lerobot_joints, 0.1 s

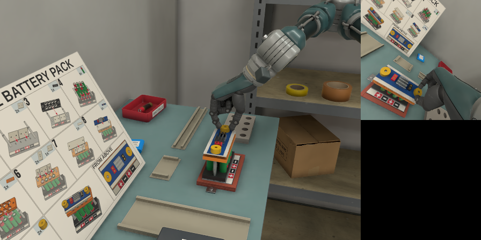R joints 115 61 -114 135 60 -71 80, 455 -148 103, 1 0 -100, 100 1 1, 7, tips 13 31 124, 15 63 125, 7 45 63, -10 43 56, -22 42 51. Torso joints 627. Base. Camera 289 666 517, 30 -85 -44, -94 -33 0
{"j1.pos": 115.1, "j2.pos": 61.0, "j3.pos": -113.5, "j4.pos": 135.3, "j5.pos": 60.2, "j6.pos": -71.0, "j7.pos": 79.9, "grip.pos": 8, "thumb_x.pos": 13.4, "thumb_y.pos": 31.1, "thumb_z.pos": 124.0, "index_x.pos": 15.3, "index_y.pos": 62.6, "index_z.pos": 124.9, "middle_x.pos": 6.6, "middle_y.pos": 44.5, "middle_z.pos": 62.8, "ring_x.pos": -10.0, "ring_y.pos": 42.7, "ring_z.pos": 56.0, "little_x.pos": -21.9, "little_y.pos": 41.9, "little_z.pos": 51.2, "t1.pos": 627.1, "forward.pos": 0.0, "left.pos": 0.0, "turn_left.pos": 0.0}

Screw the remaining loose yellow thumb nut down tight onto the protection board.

{"j1.pos": 114.7, "j2.pos": 57.8, "j3.pos": -112.8, "j4.pos": 135.2, "j5.pos": 60.1, "j6.pos": -76.5, "j7.pos": 88.1, "grip.pos": 0, "thumb_x.pos": 19.3, "thumb_y.pos": 48.6, "thumb_z.pos": 118.4, "index_x.pos": 18.1, "index_y.pos": 48.7, "index_z.pos": 120.1, "middle_x.pos": 6.6, "middle_y.pos": 44.6, "middle_z.pos": 62.8, "ring_x.pos": -10.1, "ring_y.pos": 42.9, "ring_z.pos": 55.7, "little_x.pos": -21.2, "little_y.pos": 41.2, "little_z.pos": 51.4, "t1.pos": 627.1, "forward.pos": 0.0, "left.pos": -0.1, "turn_left.pos": 0.0}
